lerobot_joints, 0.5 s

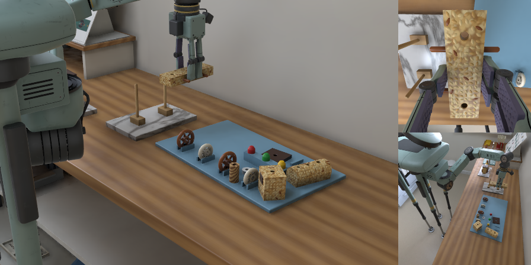R joints -72 115 75 94 64 102 -34, 679 162 180, 0 0 -100, 10 -99 0, 44. Torso joints 619. Base. Camera -169 -967 632, 56 72 -41, 79 -62 1
{"j1.pos": -72.5, "j2.pos": 114.6, "j3.pos": 74.6, "j4.pos": 94.3, "j5.pos": 63.8, "j6.pos": 102.0, "j7.pos": -33.7, "grip.pos": 37, "t1.pos": 618.5, "forward.pos": 0.0, "left.pos": 0.0, "turn_left.pos": 0.0}

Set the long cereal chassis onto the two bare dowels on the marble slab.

{"j1.pos": -75.6, "j2.pos": 113.9, "j3.pos": 74.1, "j4.pos": 94.0, "j5.pos": 64.5, "j6.pos": 102.7, "j7.pos": -30.5, "grip.pos": 34, "t1.pos": 618.5, "forward.pos": 0.0, "left.pos": 0.0, "turn_left.pos": 0.0}
